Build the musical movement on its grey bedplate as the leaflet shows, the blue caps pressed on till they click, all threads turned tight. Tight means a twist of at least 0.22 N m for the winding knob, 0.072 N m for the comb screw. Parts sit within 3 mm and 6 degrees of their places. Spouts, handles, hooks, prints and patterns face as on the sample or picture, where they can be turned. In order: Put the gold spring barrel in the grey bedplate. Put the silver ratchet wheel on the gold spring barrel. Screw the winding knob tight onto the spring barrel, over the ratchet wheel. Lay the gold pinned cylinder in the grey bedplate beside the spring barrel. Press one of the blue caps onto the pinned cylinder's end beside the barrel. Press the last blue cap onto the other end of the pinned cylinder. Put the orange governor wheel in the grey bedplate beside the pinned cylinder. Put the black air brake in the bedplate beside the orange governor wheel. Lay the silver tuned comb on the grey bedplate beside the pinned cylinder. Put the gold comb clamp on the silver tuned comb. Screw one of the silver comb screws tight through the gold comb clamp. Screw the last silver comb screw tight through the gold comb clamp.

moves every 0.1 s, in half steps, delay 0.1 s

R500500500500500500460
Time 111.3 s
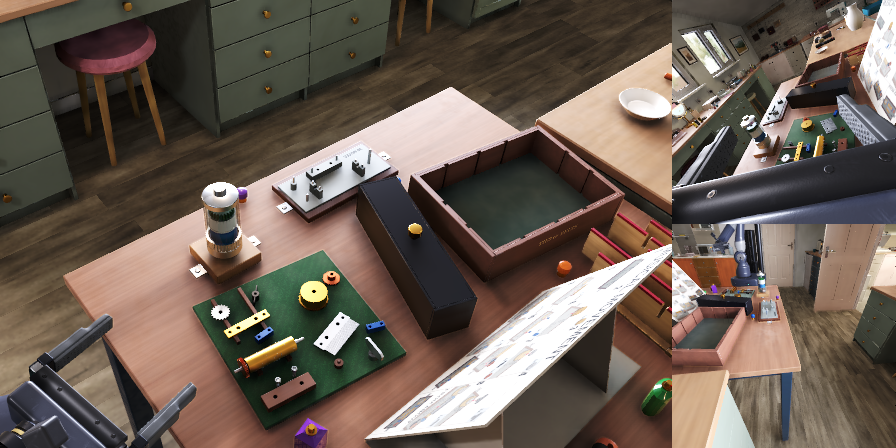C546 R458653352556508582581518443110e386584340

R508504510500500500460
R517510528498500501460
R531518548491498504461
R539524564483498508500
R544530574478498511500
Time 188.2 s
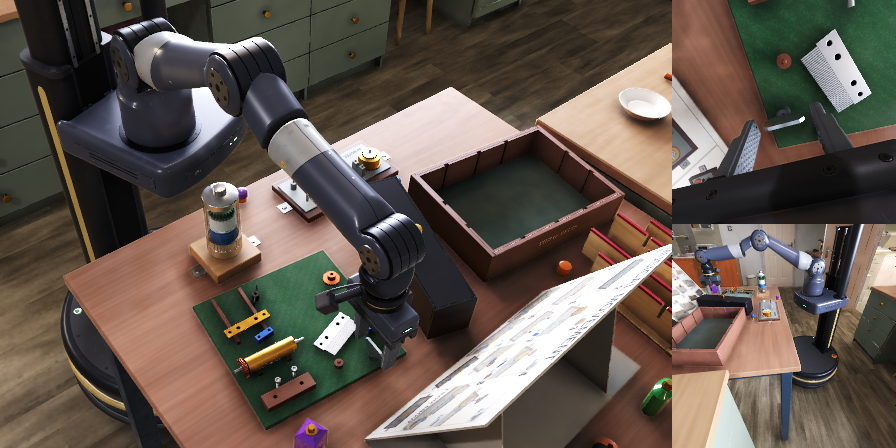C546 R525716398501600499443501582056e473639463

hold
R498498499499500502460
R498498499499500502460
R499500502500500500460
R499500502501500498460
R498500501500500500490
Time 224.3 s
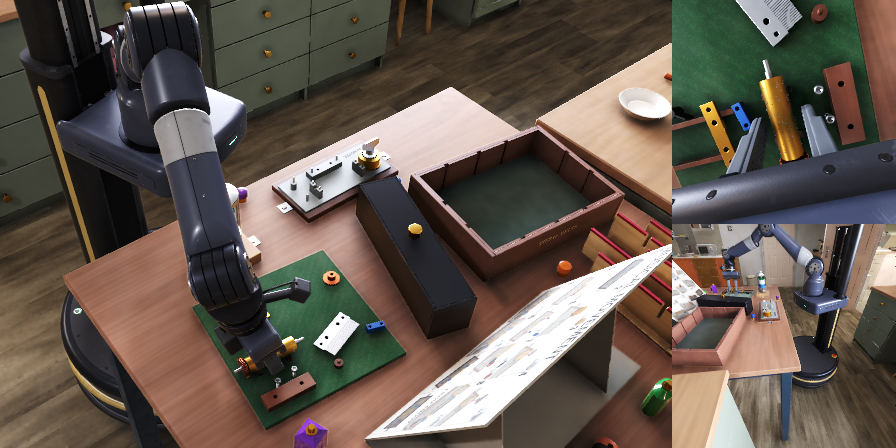C546 R485717394523597513554499416040e446623457

hold
R499498502500500500500
hold
hold
hold
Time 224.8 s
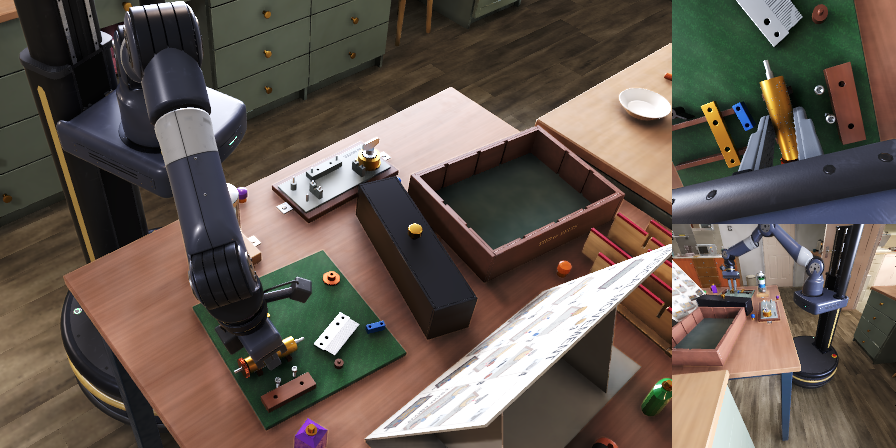C546 R485717394522597513554499416023e446623457

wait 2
R498476499
R499452504
R504432518497500497500
R510422538492498492500
R519426561485498486500
R524436579479496480500
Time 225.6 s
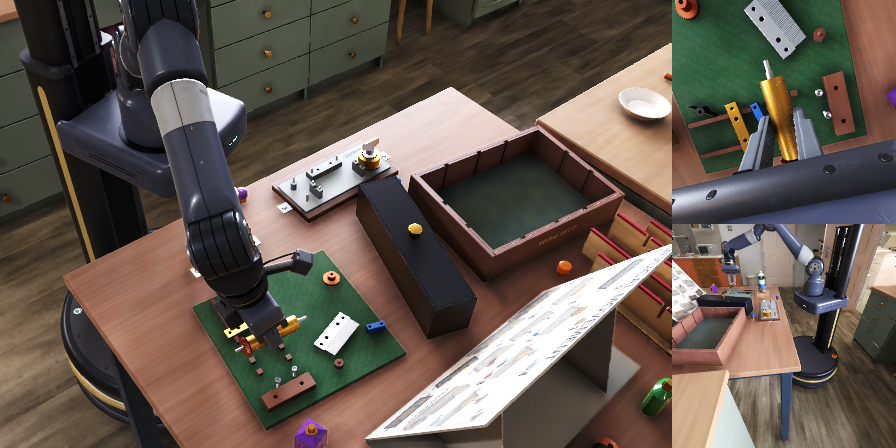C546 R486704397525596510554495416023e444614464

R527448590475496477500
R528460595475496477500
R530470597479496480500
R529478599481496485500
R528484603487496488500
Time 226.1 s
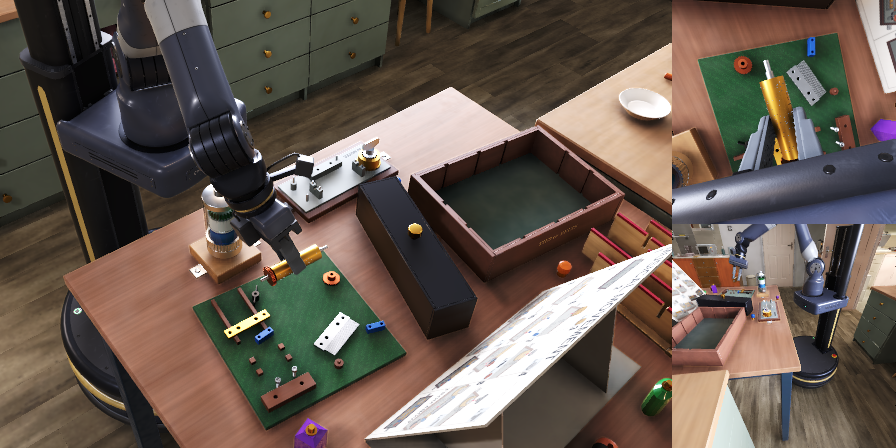C546 R494692421543590490553466422023e438593490

R526490604491496494500
R524496604498496499500
R523500608505496505500
R521506607511496511500
R521512607517496515500
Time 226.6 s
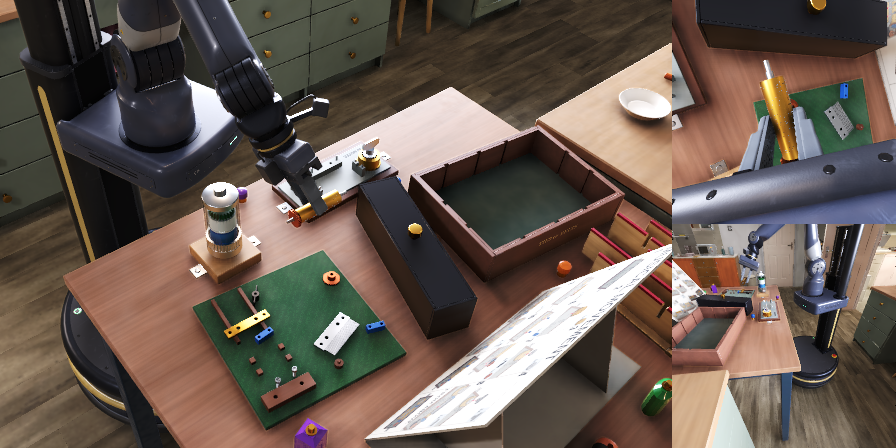C546 R502690449547587486554460426023e434585510

R519518605521496520500
R519524607525496523500
R517534606527496524500
R515540597525498523500
R514548578518498517500
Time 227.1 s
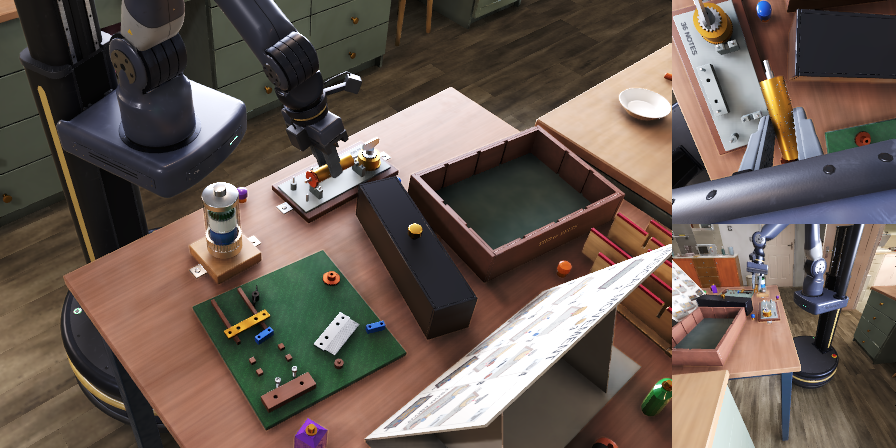C546 R508696479530595506562485423023e439585514

R513554559512498509500
R507546535507498504500
R502534515
R498520506
R498510501
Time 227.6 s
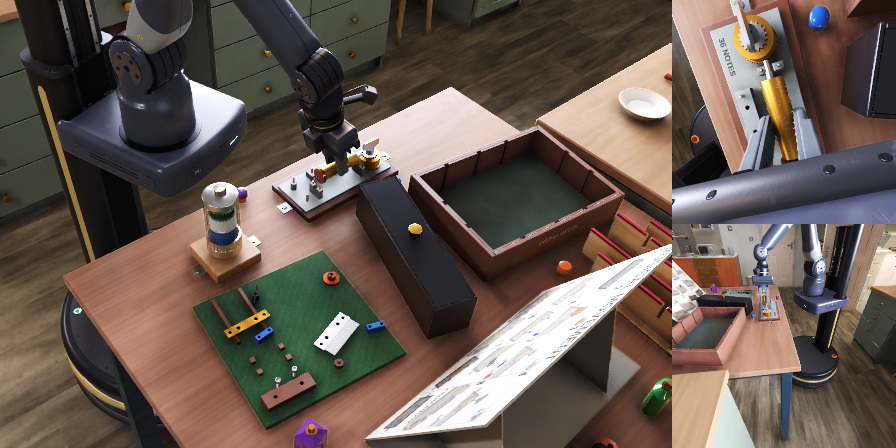C546 R511709493521597516564499423023e450589512

hold
R500500500
hold
R498498499
hold
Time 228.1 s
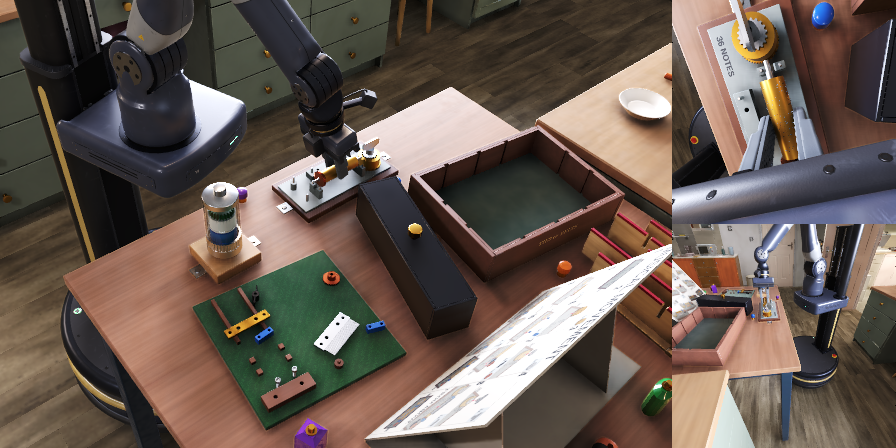C546 R511710494521596516564499423023e451589511

hold
R499498498
hold
hold
R498500499
hold
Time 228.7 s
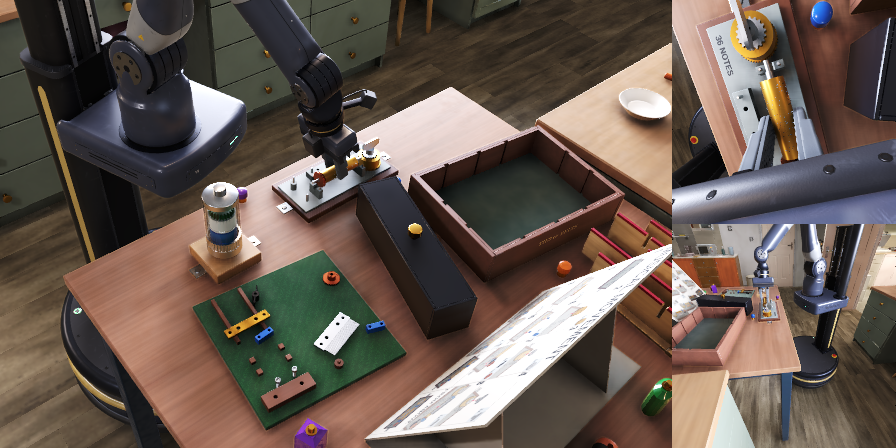C546 R511710493521596516564499423023e451589511

R498498499
R498498499502500501500
R499500502505502503500
R499504502
R500504500501500502500
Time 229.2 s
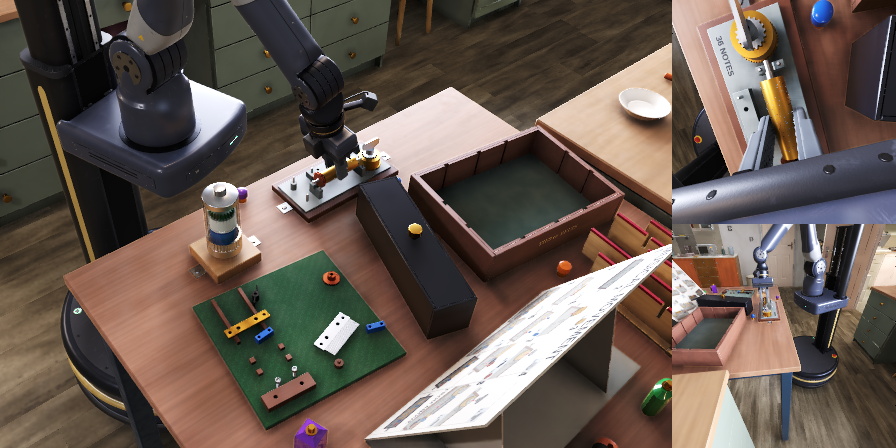C546 R511711493520596518563501423023e451590510

R498504499
R498504499
R498506499
R498508499
R500510500
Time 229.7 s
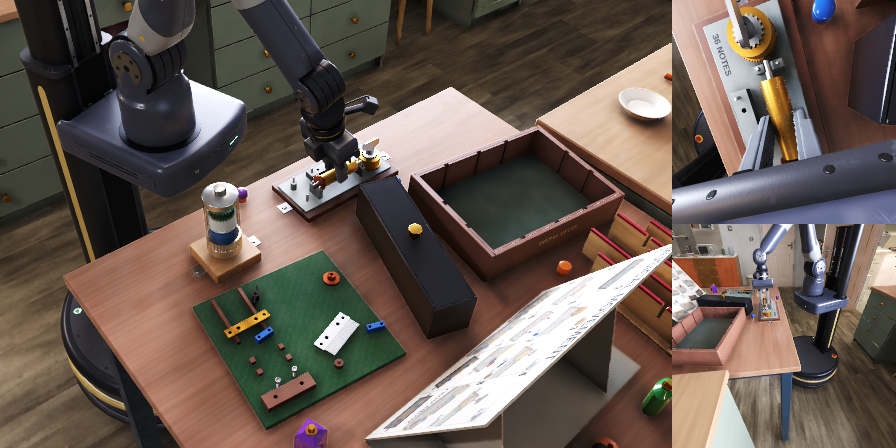C546 R511712493519597518564502423023e453591509

R500512500
R498508499
R499502498
hold
hold
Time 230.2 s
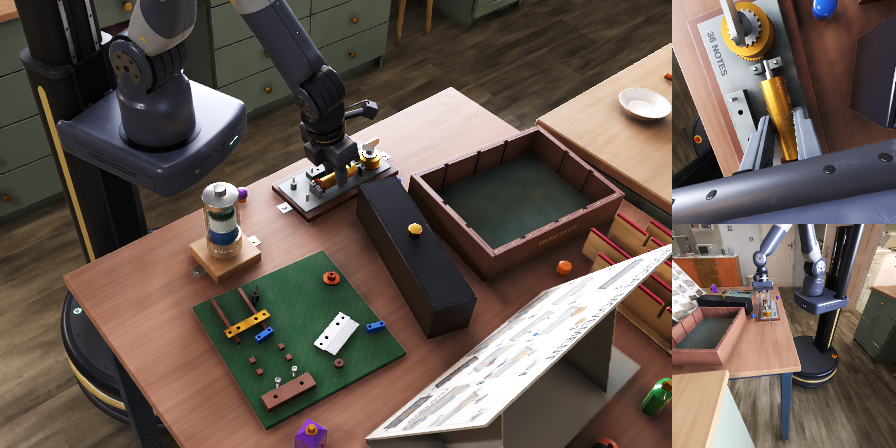C546 R511715493519597518564502423023e455592508

R501500498500500500510
R501500498500500500507
hold
hold
R498488501
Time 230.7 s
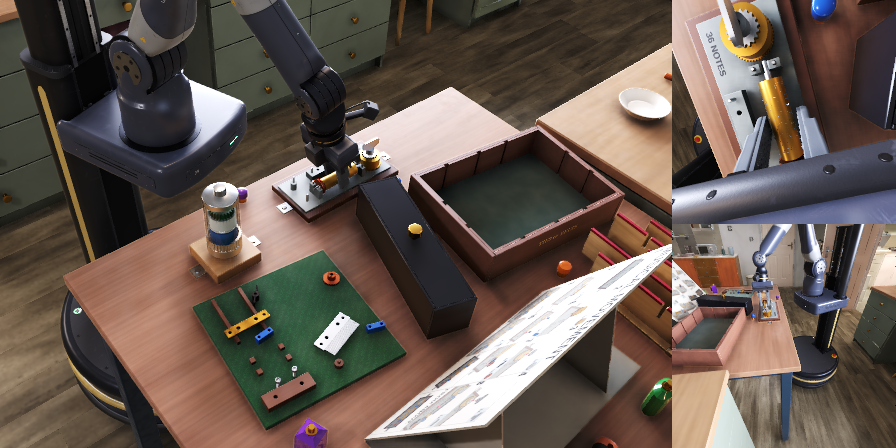C546 R511715493519597518564502423030e455592508

R498468501
R500446494499496498508
R503430480495492497500
R507430467489486493500
R510444455484480490500
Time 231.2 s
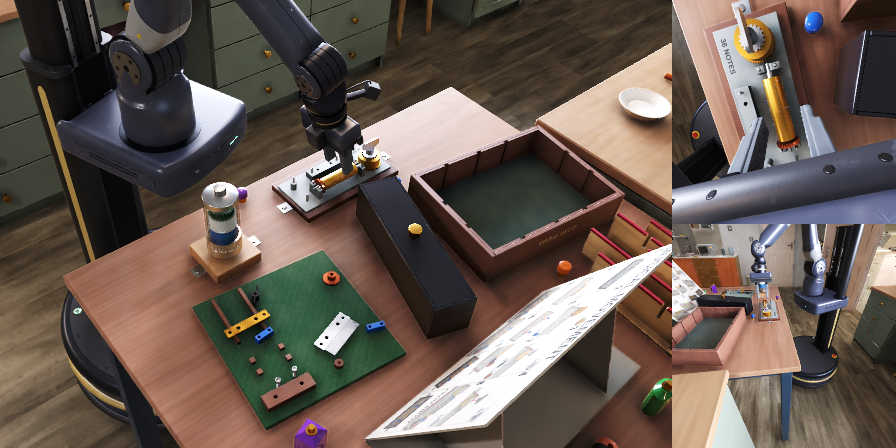C546 R512704491520597517566500425038e448588512

R513456443481476487500
R514466440479476486500
R515474438476476487500
R515480438475478487500
R514482433475478487500
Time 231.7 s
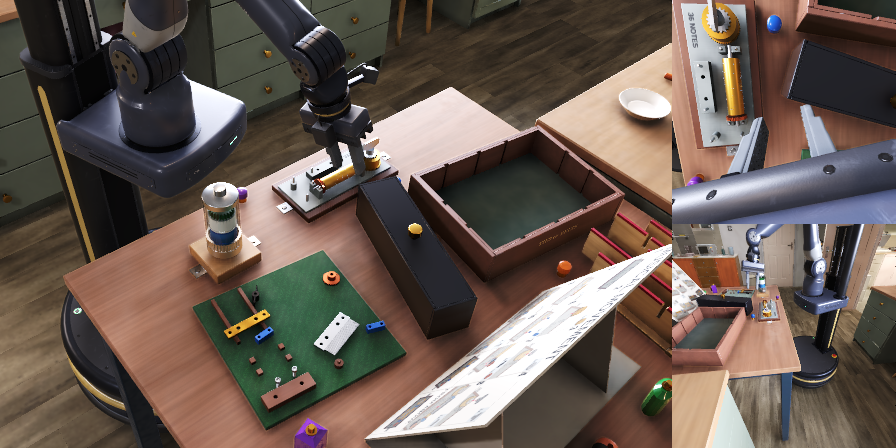C546 R515692476528596504579479442038e442587513

R517484430474476489500
R516488426475476493500
R518492420476476498500
R517496415479474503500
R517502413481472507500
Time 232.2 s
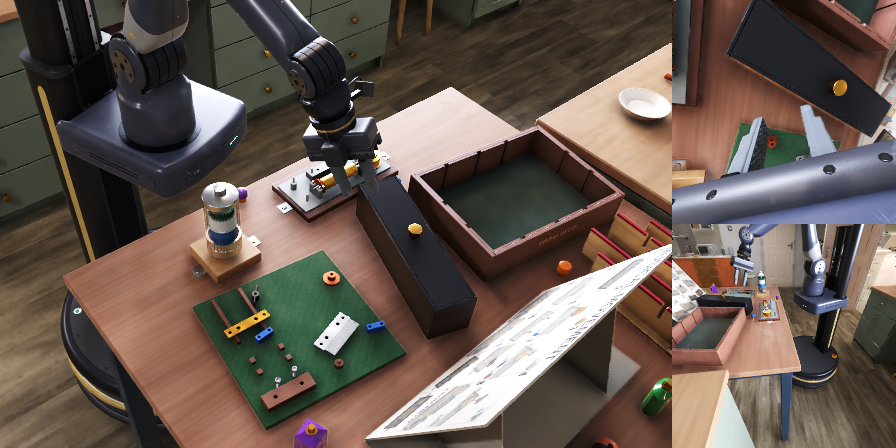C546 R520689454536592488588462472038e444588508

R515506415484472512500
R513510414490472516500
R511516420495472519500
R510520426500474523500
R508524434501474525500
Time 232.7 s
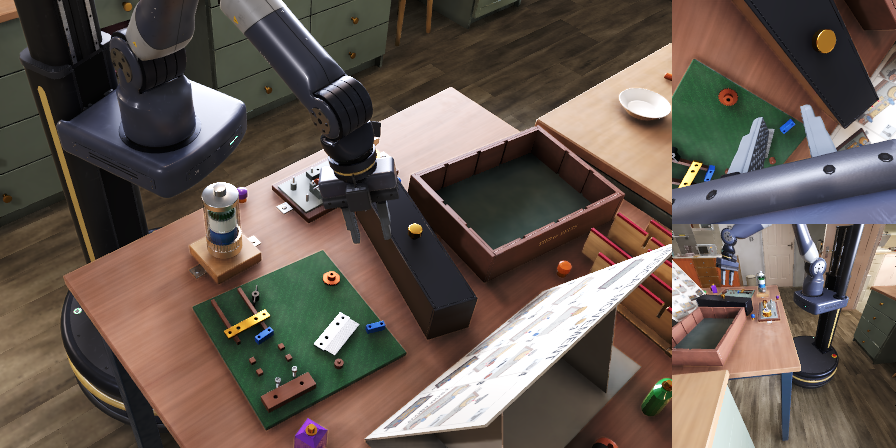C546 R524692431526596488597474500038e454596494

R508526440504474524500
R506532446506474522500
R506540448507474521500
R504550454505476518500
R504560462505480514500
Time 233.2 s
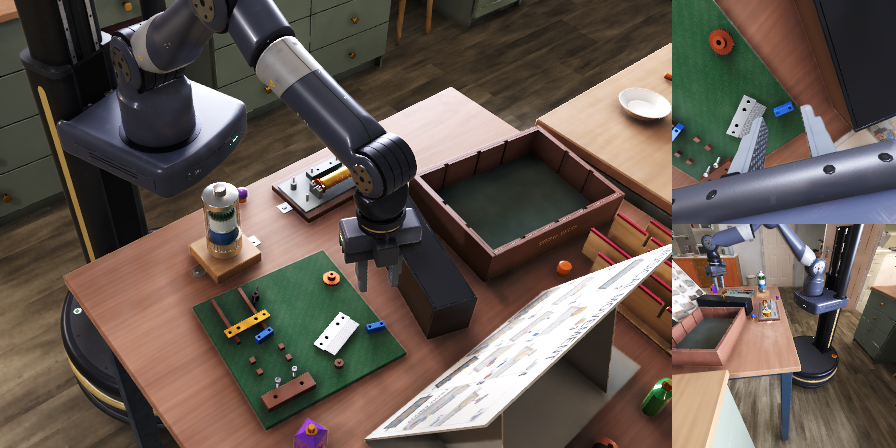C546 R526701415506600497597495524038e467614478

R503556474502486507500
R501540488501492502500
R499524498
R500514500
R500506500
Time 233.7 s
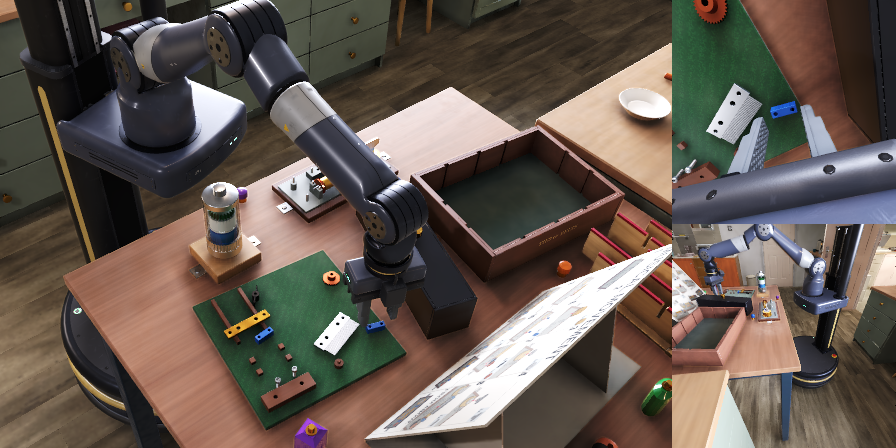C546 R527713410500600500595500532038e473627470

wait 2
R498498501
hold
R498502501
R499508502
R499514502
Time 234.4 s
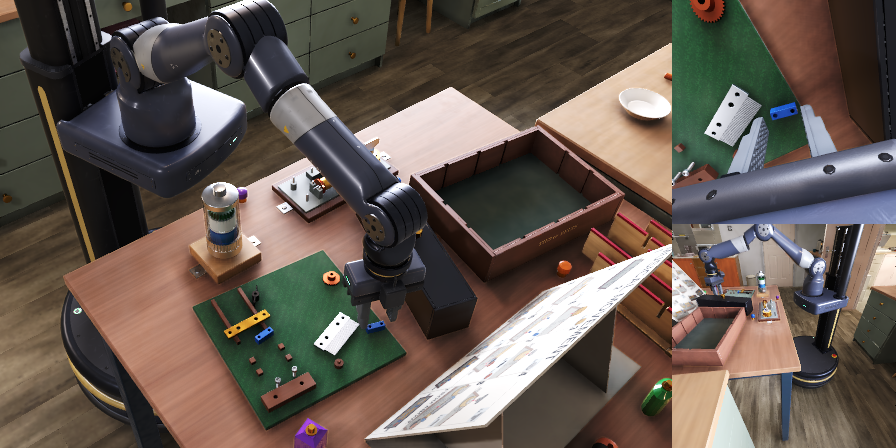C546 R527714410501600499595500532038e473627470

R498514501
R498512501
R498510501
hold
hold
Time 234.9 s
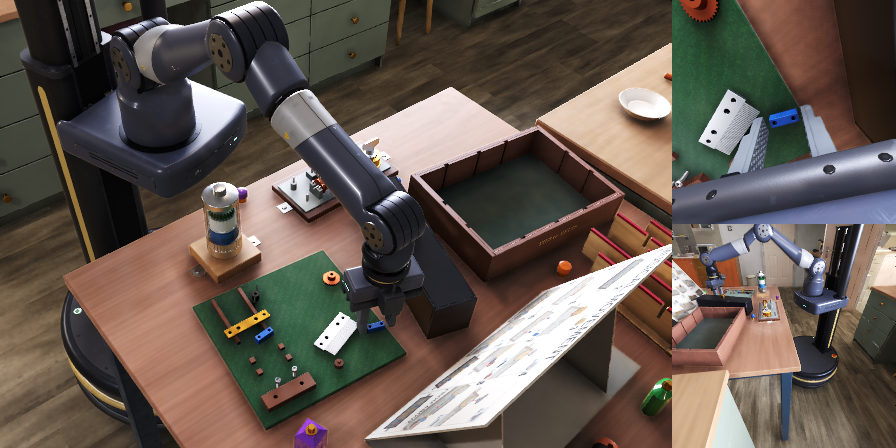C546 R527718410501600499595500532038e473629469

R500500500498500499462
hold
R499498502
hold
R498498501
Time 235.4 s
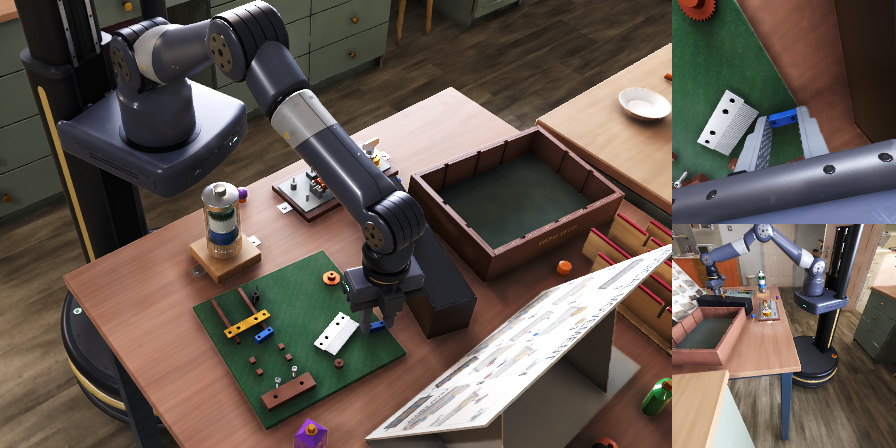C546 R527718410501600499595500532029e473629470

hold
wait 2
R498476501
R499452504501502498500
R499432512499508496500
R500424525496514493500
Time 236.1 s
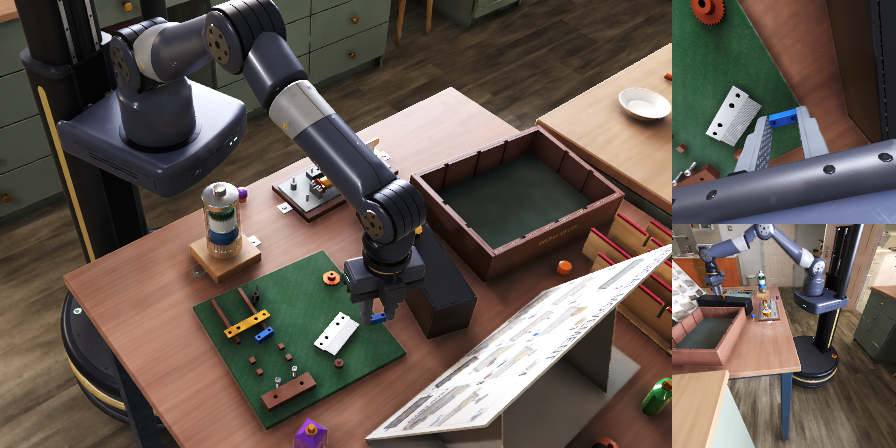C546 R527712411502600499595499531029e472626471

R500426537492520485500
R500440546489524478500
R498454553490524477500
R501460558490524477500
R500466562490524475500
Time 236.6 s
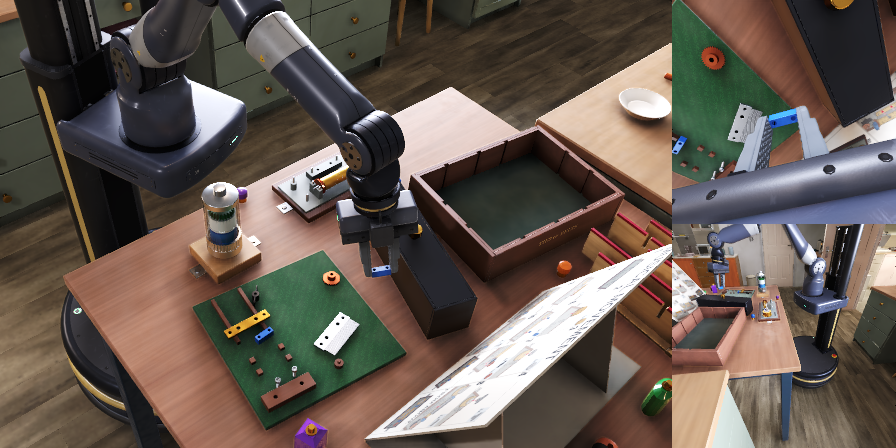C546 R527695422518598488598484512029e463607483

R499472566492524475500
R499476572494526476500
R498478578498528477500
R495482588501528480500
R493486594507530483500
